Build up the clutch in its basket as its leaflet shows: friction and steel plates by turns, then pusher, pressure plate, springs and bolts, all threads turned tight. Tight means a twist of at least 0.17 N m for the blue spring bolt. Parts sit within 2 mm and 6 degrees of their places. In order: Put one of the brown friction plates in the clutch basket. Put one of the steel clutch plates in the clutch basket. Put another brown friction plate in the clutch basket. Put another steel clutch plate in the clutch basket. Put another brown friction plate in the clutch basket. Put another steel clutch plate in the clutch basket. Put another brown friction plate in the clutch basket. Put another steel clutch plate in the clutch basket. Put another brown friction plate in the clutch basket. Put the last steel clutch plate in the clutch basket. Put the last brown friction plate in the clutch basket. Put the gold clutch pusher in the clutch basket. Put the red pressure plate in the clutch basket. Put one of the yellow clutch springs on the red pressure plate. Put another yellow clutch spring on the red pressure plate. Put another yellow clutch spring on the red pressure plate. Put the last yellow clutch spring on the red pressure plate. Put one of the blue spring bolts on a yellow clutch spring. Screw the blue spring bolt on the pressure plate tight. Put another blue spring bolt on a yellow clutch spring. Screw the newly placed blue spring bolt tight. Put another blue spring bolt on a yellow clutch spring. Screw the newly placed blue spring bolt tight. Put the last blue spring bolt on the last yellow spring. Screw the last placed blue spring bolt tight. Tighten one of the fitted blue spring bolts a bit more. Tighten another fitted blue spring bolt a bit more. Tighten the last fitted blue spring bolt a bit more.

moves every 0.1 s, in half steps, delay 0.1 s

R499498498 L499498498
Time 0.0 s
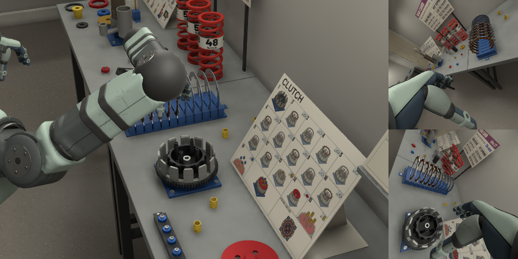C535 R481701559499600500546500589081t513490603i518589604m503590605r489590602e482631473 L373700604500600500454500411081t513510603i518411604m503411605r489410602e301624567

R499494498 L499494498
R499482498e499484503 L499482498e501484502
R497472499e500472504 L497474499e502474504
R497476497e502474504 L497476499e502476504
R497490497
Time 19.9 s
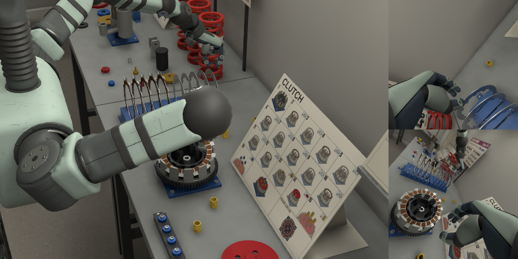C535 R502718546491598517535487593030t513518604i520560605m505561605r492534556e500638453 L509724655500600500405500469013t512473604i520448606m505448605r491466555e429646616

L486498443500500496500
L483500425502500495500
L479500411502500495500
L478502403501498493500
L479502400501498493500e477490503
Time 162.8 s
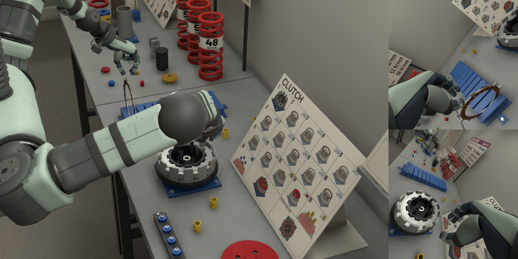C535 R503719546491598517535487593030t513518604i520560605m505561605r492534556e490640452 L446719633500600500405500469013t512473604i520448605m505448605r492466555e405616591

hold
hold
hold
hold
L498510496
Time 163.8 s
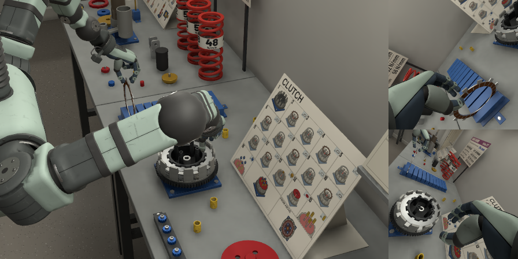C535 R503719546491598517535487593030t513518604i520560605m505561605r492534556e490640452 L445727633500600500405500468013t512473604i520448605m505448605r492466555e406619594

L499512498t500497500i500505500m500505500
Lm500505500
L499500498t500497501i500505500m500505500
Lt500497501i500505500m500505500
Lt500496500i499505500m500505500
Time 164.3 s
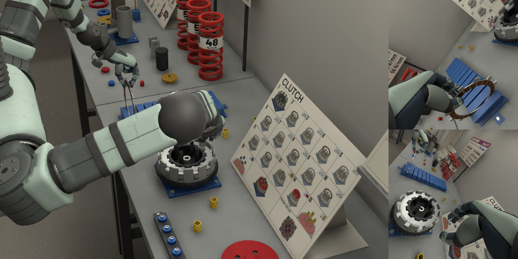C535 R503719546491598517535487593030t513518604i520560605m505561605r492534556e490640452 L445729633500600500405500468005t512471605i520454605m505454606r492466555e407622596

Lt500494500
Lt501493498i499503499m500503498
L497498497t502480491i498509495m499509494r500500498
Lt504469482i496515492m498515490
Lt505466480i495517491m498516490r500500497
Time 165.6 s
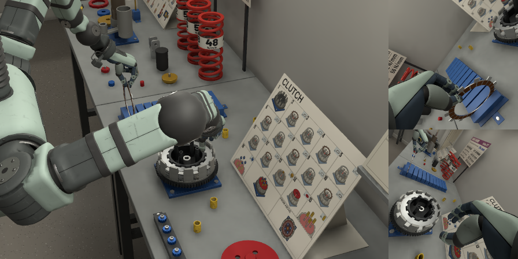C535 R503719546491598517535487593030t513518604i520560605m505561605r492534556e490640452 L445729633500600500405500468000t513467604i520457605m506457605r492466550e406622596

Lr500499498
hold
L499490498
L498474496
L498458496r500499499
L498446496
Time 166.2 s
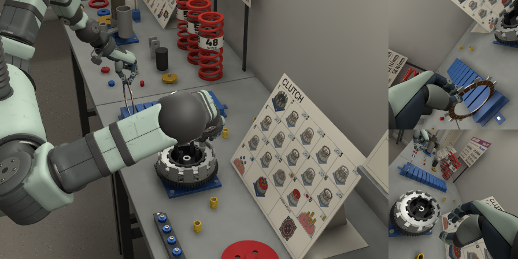C535 R503719546491598517535487593030t513518604i520560605m505561605r492534556e490640452 L445726633500600500405500468000t513467604i520457605m506457605r492465547e406620595

L501444487
L505446472
L514448452
L521446432e527460427
L525444417e543462407
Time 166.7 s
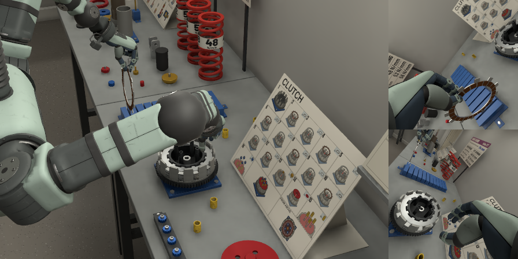C535 R502719546491598517535487593030t513518604i520560605m505561605r492534556e490640452 L448710623500600501405500468000t513466604i520457605m506457605r492464547e407607579

L528444414e546470395
L528452423496498502500e538480405
L527464441493496503500e538494421
L527478458487490506500e541506439
L530488469481484511500
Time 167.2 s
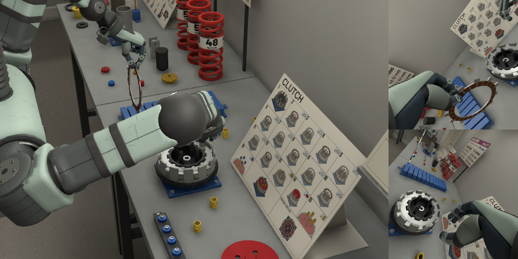C535 R503719545491598517535487593030t513518604i520560605m505561605r492534556e490640453 L456698605497600495407496464000t513466604i520457605m506457605r492464547e418603554

L535500476476480515500
L539512479476478515500
L534516483476478515500
L525516487476478515500
L519516489476478515500
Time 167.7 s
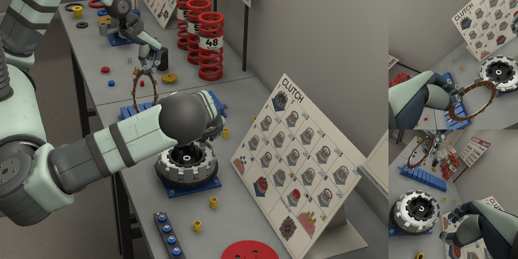C535 R503719546491598517535487593030t513518604i520560605m505561605r492534556e490640453 L465701600487595473417475451000t513466604i520457605m506457605r492464547e424606553

L519516489478478514500
L521520489477478517500
L523522488477478517500
L523524488476478515500
L523524488476478515500
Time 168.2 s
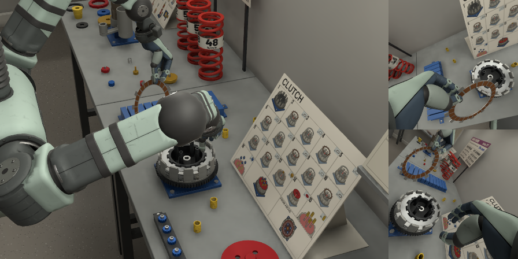C535 R503719546491598517535487593030t513518604i520560605m505561605r492534556e490640452 L471706596481584449434451443000t513466604i520457605m506457605r492464547e429611561

L523524488478478514500
L520526487478478514500
L520528487476478515500
L520530487476478515500
L519530488476478515500
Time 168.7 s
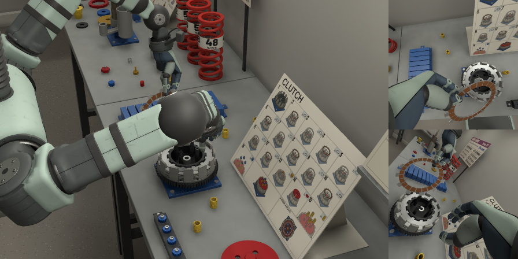C535 R503719546491598517535487593030t513518604i520560605m505561605r492534556e490640452 L478713592483567427455429445000t513466604i520457605m506457605r492464547e432619574

L519530488476478515500
L519530488476476515500
L517530488477476517500
L515530489477478517500
L514530487478478514500
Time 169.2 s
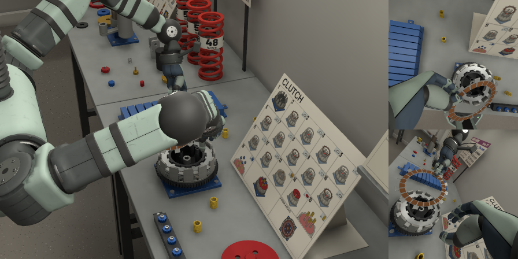C535 R503719546491598517535487593030t513518604i520560605m505561605r492534556e490640452 L484721589492546411479412457000t513466604i520457605m506457605r492464547e433632587

L514532487478478514500
L512534488476478515500
L510528489480482513500t504469482r500499500
L508520492484486509500
L504512494491490504500
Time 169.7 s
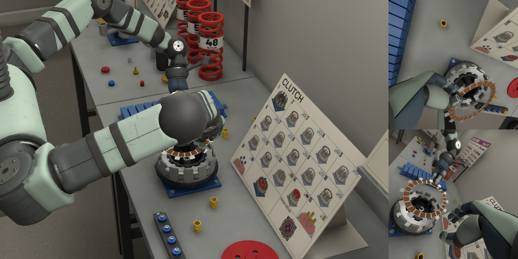C535 R503719546491598517535487593030t513518604i520560605m505561605r492534556e490640452 L488729587505526404498403474000t513466604i520457605m506457605r492464546e432648598

L499504494496496502500
hold
hold
hold
L499514498504500500500
L500530500508502503500
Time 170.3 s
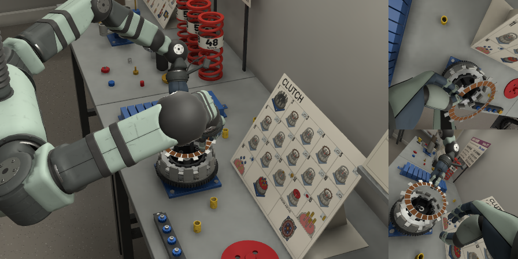C535 R503719546491598517535487593030t513518604i520560605m505561605r492534556e490640452 L489731586508523403500403477000t512466604i520457605m506457605r492463547e431651599

L501534497
L500530496
L499518498
hold
R497498497 L497498497
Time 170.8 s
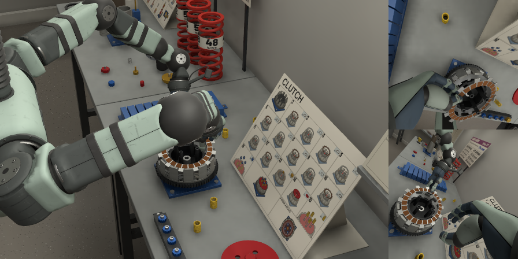C535 R503719546491598517535487593030t513518604i520560605m505561605r492534556e490640452 L489739587506526404501404474000t512466604i520457605m506457605r492463547e434656598

hold
Lt503475488i496512494m498513492
L497498499t501491497i499504498m499505498
L496498502t500501500i501500500m500499500
L496498506i504500500
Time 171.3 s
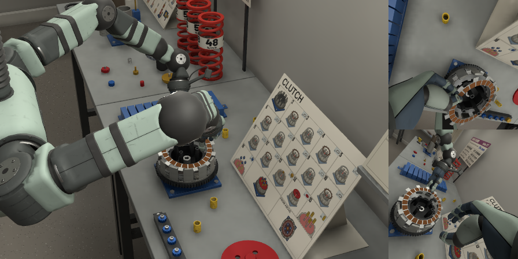C535 R502719546491598517535487593030t513518604i520560605m505561605r492534556e490640452 L489739587506526404501404474000t513467604i516456605m506457605r492463547e434656598

L496498511t499500500i501500500m500499500
L497496519t499500500m500499500
L498494525t500502499i500498499m500497499
L495490533t500505499i500494499m500493500r500501502
L494482535t500504500r500502505
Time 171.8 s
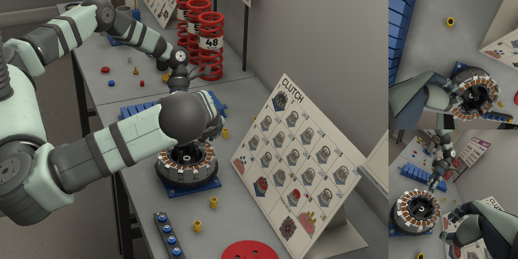C535 R502719546491598517535487593030t513518604i520560605m505561605r492534556e490640452 L489739591506526404501404474002t512469604i520455605m505455605r492463547e433658600

L497462523i500495501r500502506
L498442505r500502505
L498426496m500499500r500501504
L498420494
L498424496r500500502
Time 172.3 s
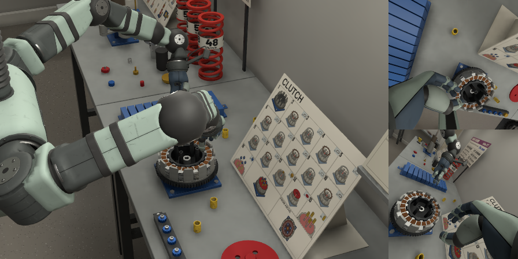C535 R502719546491598517535487593030t513518604i520560605m505561605r492534556e490640452 L488724597507526404501404474012t512473604i520448606m505448605r492467554e428650601

L497436497
L497452497500500500500
L499466498
L498480496
hold
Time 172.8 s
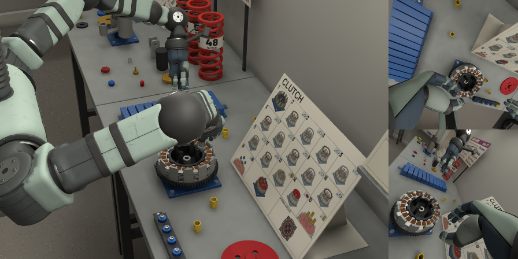C535 R502719546491598517535487593030t513518604i520560605m505561605r492534556e490640452 L488711597507526404501404474013t512473604i520448606m505448605r492466555e425643601

hold
hold
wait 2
B503506500
B507517500
B511529500
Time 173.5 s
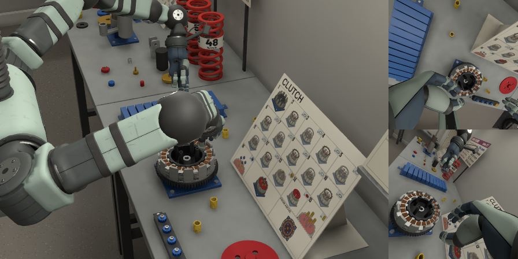C535 R502719546491598517535487593030t513518604i520560605m505561605r492534556e490640453 L488710597506527404501404473013t512473604i520448606m505448605r492466555e425643602

B515538500
B519546500
B521552500
B523556500
B523556500
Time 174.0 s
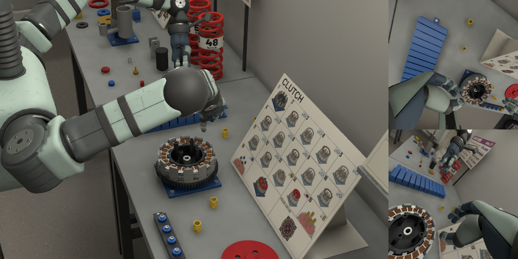C535 R504719570491598517535487593030t513518604i520560605m505561605r492534556e491640477 L489711621506526404501404474013t512473604i520448606m505448605r492466555e426643625

B521553500
B519548500
B517541500
B513531500
B509521500
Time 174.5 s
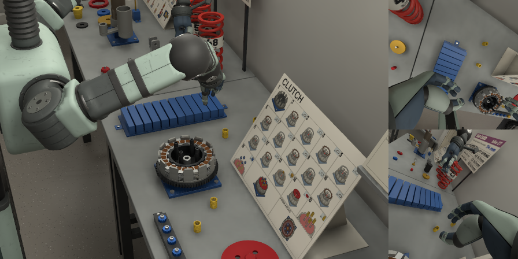C535 R505719601491598517535487593030t513518604i520560605m505561605r492534556e492640507 L491711652506526404501403474013t512473604i520448606m505448605r492466555e428643656

B504510500
hold
hold
hold
hold
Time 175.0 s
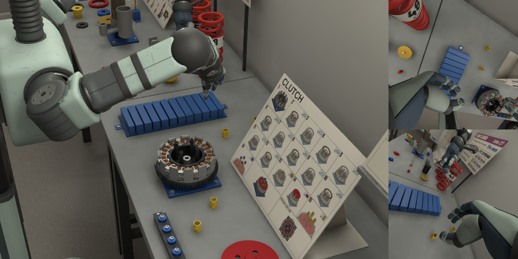C535 R505719606491598517535487593030t513518604i520560605m505561605r492534556e492640513 L491710657506527404501404473013t512473604i520448606m505448605r492466555e428642662

hold
hold
hold
hold
hold
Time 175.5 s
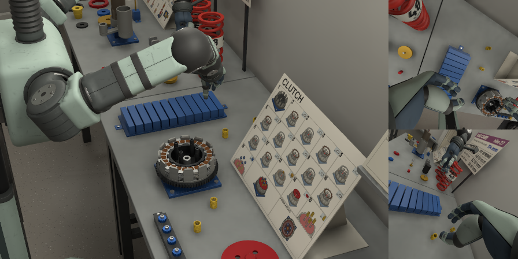C535 R505719607491598517535487593030t513518604i520560605m505561605r492534556e492640514 L491711658506526404501404474013t512473604i520448606m505448605r492466555e428643662

R497502484t500499500i500502500m500501500 L498500490502506495500t500501500i500499500m500499500
R498504464498502501500t500497500i500504500m500503500 L497500482506512489500t500505500i500496500m500496500
R498506440497506499500i500503500 L497498473510520483500t500508500i500492500m500492500
R496510419497508497500 L496498465512524477500t500508500
R492514405497508499500 L496500460511526476500i500495500m500495500
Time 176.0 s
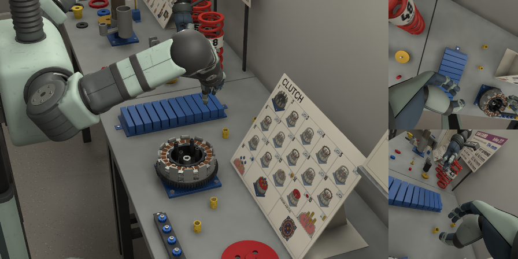C535 R505720597492598516537488592035t513516604i520563605m505563605r492534556e492638504 L491711654498531405488406469023t512479604i520443606m506443605r492466555e430637658

R491516399497508499500 L497502462511528476500
R490516397496508500500 L496502467512526477500
R491516399495508498500e486510417 L496502467512526477500
R489518398495508498500 L496500465513526475500
R488520396496508500500 L495500463513526475500
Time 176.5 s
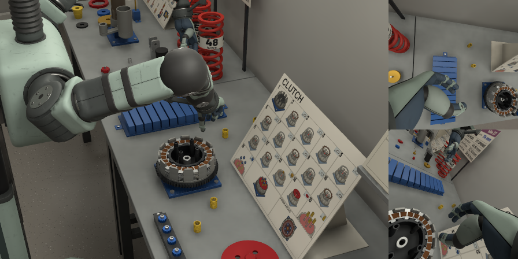C535 R504724572494599513544490589035t513515604i520563605m505564605r492534556e490639485 L490712645485542411461414466030t512482604i520440606m506439605r492466555e433631650

R486520397496508500500 L495500463511528476500
R485518400495508498500 L494502466512526477500
R485518400493508499500 L494502466512526477500
R483520401494508501500 L494502466511526476500
R483520401496508500500e426560404 L496502465511526476500
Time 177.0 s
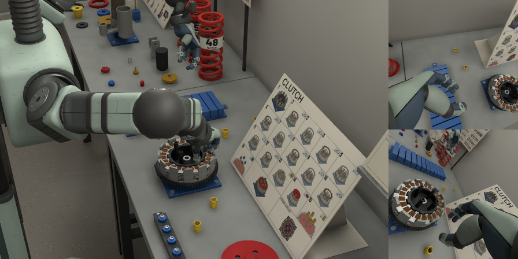C535 R500731541497600509552494585036t513515604i520563605m505564605r492534556e475647454 L488714635474559423432432471030t512482604i520439606m506439605r492466555e437623637

R484518402495508498500e414584407 L494502466512526477500
R487516419495506498500e411604421 L494500472511522480500
R488514438496504500500e419632448 L495500478508518483500
R489512444496504500500e423640472 L497502482505516487500
R486512432496506500500e417618490 L497502477508518483500
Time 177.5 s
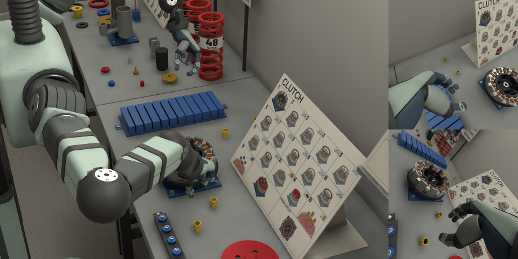C535 R497735520498600507556496583036t513515604i520563605m505564605r492534556e456673436 L487714628472570435417448480030t512482604i520439606m506439605r492466555e438620630

R483518409494510501500 L494502470510522478500
R479520400493510499500 L492500466511526476500
R475524397493508499500e405536502 L491502465511528476500
R475526406494508501500e418512501 L492502466512526477500
R476530419494508501500e429504502 L493504468512526477500
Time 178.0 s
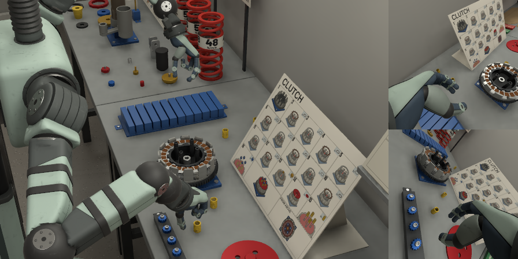C535 R493741496499600503562498579036t513515604i520563605m505564605r492534556e428698435 L486716620474582448405468496030t512482604i520439606m506439605r492466555e439617623

R482532443496506500500e448492501 L493504468511526476500
R489530470497504499500e471488499 L492502466511526476500
R494522487 L492502466511526476500
L492504466511526476500
R498500501 L492504466512526477500
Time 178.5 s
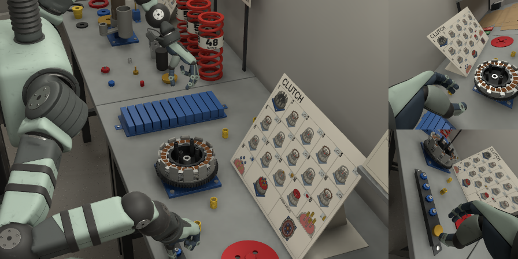C535 R489749483500600500565500576036t513515604i520563605m505564605r492534556e416697436 L485717611483592464402489518030t512482604i520439606m506439605r492466555e440615615

L492504466512526477500
L490502467509528476500
L490502467509528476500
L493504473510522478500
L493504479508516483500
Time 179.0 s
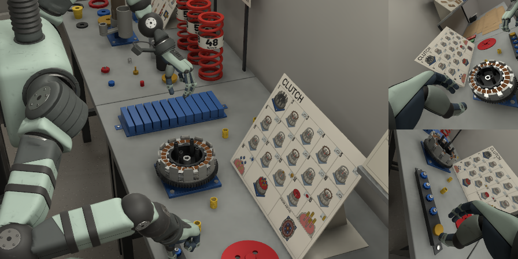C535 R489749482500600500565500576036t513515604i520563605m505564605r492534556e416697436 L484718602497597477410508543030t512482604i520439606m506439605r492466555e440615611

L494502487505510491500
hold
hold
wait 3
R497498503 L497500503
hold
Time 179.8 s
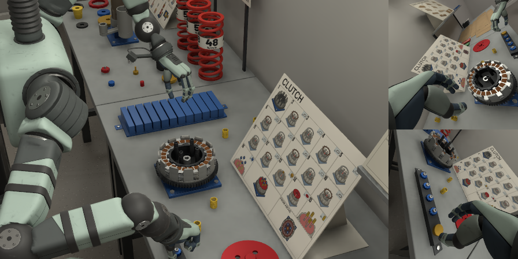C535 R489749483500600500565500576036t513515604i520563605m505564605r492534556e416697436 L484719599504598481415513550030t512482604i520439606m506439605r492466555e441616610

R497498503
hold
hold
R499510498
R501524497
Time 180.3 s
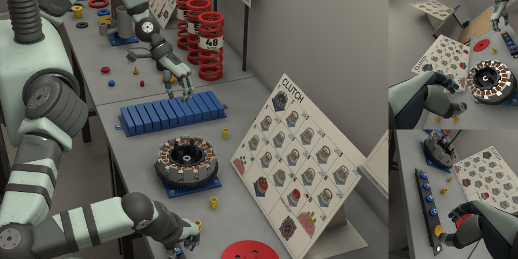C535 R489749483500600500565500576036t513515604i520563605m505564605r492534556e416697436 L484719599503598481414513550030t512482604i520439606m506439605r492466555e441616610

R501530497
R501532497
R499528498
R496522502t500502500i500499500m500499500
R496514502t500505500i500496500m500495500
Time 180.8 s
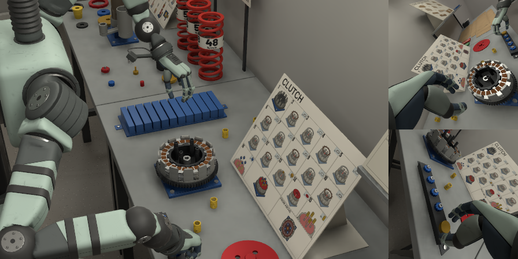C535 R490757482500600500565500576036t513515604i520563605m505564605r492534556e416699436 L484719599503598481414512550030t512482604i520439606m506439605r492466555e441616610

R498504501t500505500
Rt500505500i500496500m500495500
R498500501t500504500i500496500m500495500
Rt500504500i500496500m500495500
Rt500499500i500496500m500495500
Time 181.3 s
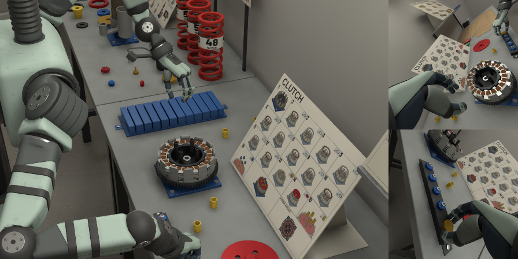C535 R490759482500600500565500576024t513521604i520559605m505557605r492534556e415699437 L484719599503598481414513550030t512482604i520439606m506439605r492466555e441616610

Ri500495500m500501500
Ri500496500m500501500
Ri500495500
Rt500504499i500499499m500498499 L496498502
Rt501511498i499496499m500495499r500500498
